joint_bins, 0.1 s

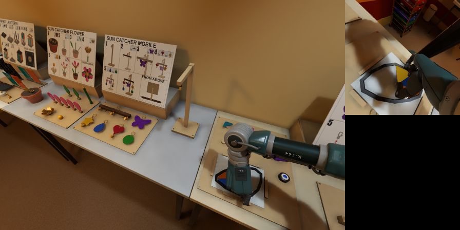R joints 88 33 -110 107 -82 93 61, 406 -121 14, 26 -13 -96, -93 -29 -21, 31, tips 15 16 108, 16 79 107, 6 44 65, -10 42 58, -22 41 52. Torso joints 611. Base. Camera 129 30 570, 66 28 -70, 40 -92 0

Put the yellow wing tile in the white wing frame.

131 126 128 123 128 133 114 81 128 128 128 128 128 128 128 127 131 128 126 130 128 128 128 128 128 128 128
